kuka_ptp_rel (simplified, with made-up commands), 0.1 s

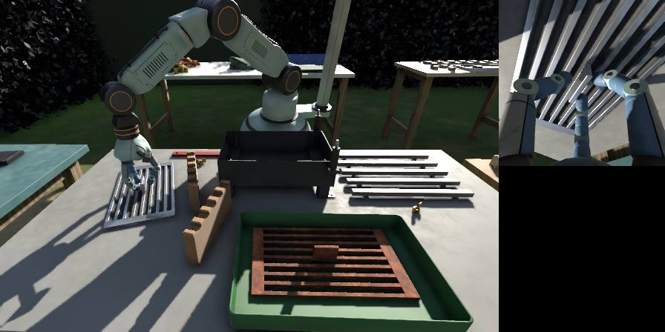R joints 55 44 75 11 55 20, 329 -495 33, 0 0 -100, 17 -99 0, 30, tips 0 -23 147, 20 12 146, -20 11 147. Torso joints 163. Base. Camera 996 -228 451, -86 8 -50, 10 99 -2

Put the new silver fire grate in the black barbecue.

GRIP(28.1)
SET_thumb({thumb_x 0.0, thumb_y 3.1, thumb_z -0.2})
SET_index({index_x -1.4, index_y -1.2, index_z 0.1})
SET_middle({middle_x 2.5, middle_y -1.4, middle_z 0.0})
